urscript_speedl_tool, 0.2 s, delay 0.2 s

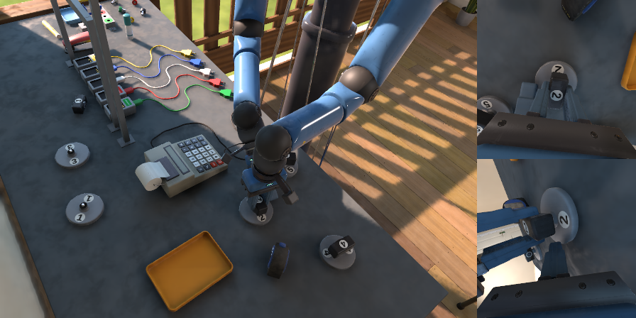R 158 782 510, 35 58 -74, -26 82 51, 0. L 118 757 476, -1 100 -1, -92 -1 -40, 28. Base. Camera 1678, 7 78 63, 100 -9 0

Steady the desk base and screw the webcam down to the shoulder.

speedl(in_tool([0.000, 0.000, 0.000, 0.00, 0.00, 0.00]), a=5) # right
rq_move(255) # right
speedl(in_tool([-0.003, -0.001, 0.001, -0.01, 0.02, 2.02]), a=5) # left
rq_move(252) # left
set_base([0.000, 0.000, 0.00])
